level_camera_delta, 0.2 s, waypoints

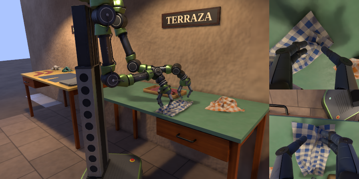R 200 490 1350, 0 100 0, -82 0 58, 38, tips 0 -28 145, 12 27 147, -12 27 147. L 386 489 1540, 0 100 0, 100 0 5, 37, tips 0 28 145, 12 -26 147, -12 -26 147. Base. Camera 1355, -1 26 96, 100 4 0

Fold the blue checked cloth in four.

R497523499500505499501t500500500i500500501m500500499 L498524498500507499501t500500500i500499500m500499499 B500500500
